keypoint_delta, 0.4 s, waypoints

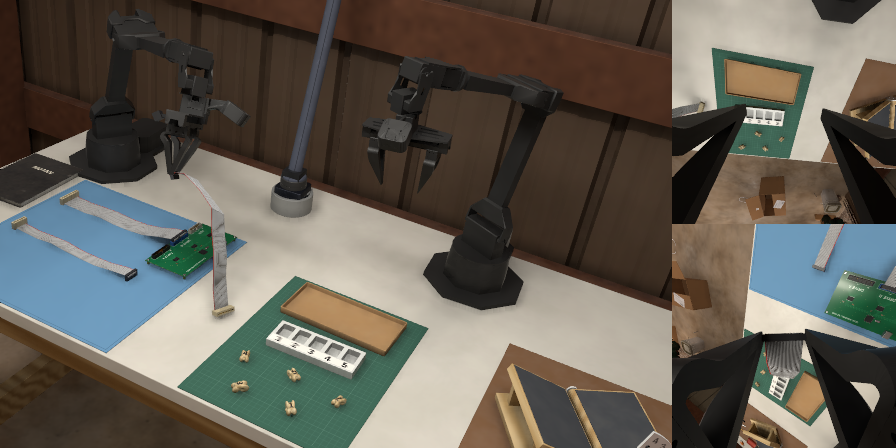R -220 641 1242, -11 91 -41, 10 42 90, 37. L 184 592 1180, 3 100 -3, 94 -4 -35, 66. Camera 1692, 6 50 86, 99 -12 0

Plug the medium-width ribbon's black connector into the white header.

R497427539500501503538494484 L500500500
